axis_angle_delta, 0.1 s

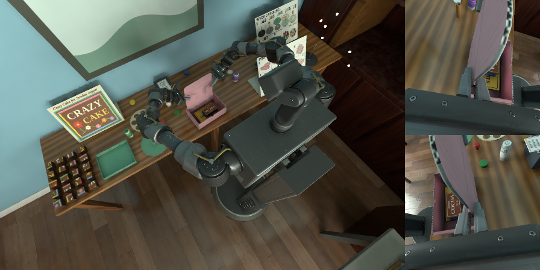R 638 -119 191, -2 72 -70, 100 3 -1, 8. L 637 71 193, -1 -72 -69, -100 1 0, 7. Base. Camera -60 349 1219, 37 -18 -91, -56 -83 -6

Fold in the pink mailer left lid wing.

right position: -0.6 -0.1 0.3; rotation: 0.03 -0.50 -0.86 0.5; gripper: 3.6
left position: 0.0 0.0 0.0; rotation: 0.06 0.12 0.99 0.6; gripper: 0.0
base: 0.0 0.0 0.0
